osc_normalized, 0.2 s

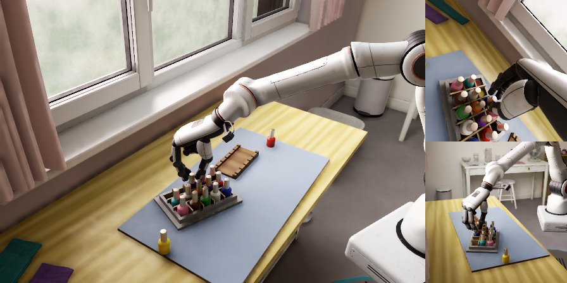R 558 459 91, 0 -1 -100, 73 68 -1, 15, tips 21 46 177, 35 82 179, 9 82 178, -14 60 80, -31 59 73. Camera -210 923 782, 69 -48 -54, -55 -83 3

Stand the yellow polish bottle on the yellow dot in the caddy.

[-0.051, 0.054, 0.107, 0.000, 0.000, 0.000, 0.47, 0.000, -0.022, -0.001, -0.011, 0.016, -0.008, 0.000, 0.031, 0.000, 0.000, -0.019, 0.044, 0.001, -0.004, 0.030]
